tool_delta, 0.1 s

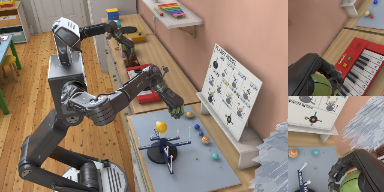R 100 774 1028, 1 100 1, 86 -1 -51, 7, tips 15 35 124, 25 57 125, 6 56 125, -10 42 56, -22 41 51. L -141 787 1689, 0 100 0, -98 0 20, 0, tips 15 -43 124, 24 -51 125, 5 -51 125, -10 -41 61, -22 -40 55. Base. Camera 1802, -3 54 84, 100 5 0

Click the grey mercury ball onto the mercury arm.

R464445507501498528493t502513496i498493498m500494497r500500500l500500500 L500501500500500500501t500497499i500502500m501502499r500500500l501500499 B500500500
